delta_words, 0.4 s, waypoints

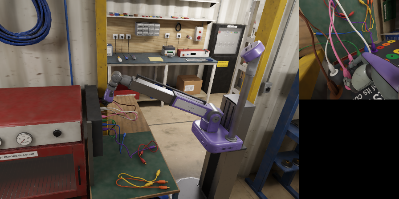R -279 767 1450, -67 60 44, 25 74 -62, 14, tips 14 34 122, 24 63 123, 7 63 122, -7 28 64, -17 31 57. Base. Camera 1157, 3 45 89, 100 -8 0

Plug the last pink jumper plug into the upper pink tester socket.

R left 10 near 1 tipaway 0 close 14t506543473i496474490m498475487r500500499l500499501 B500500500
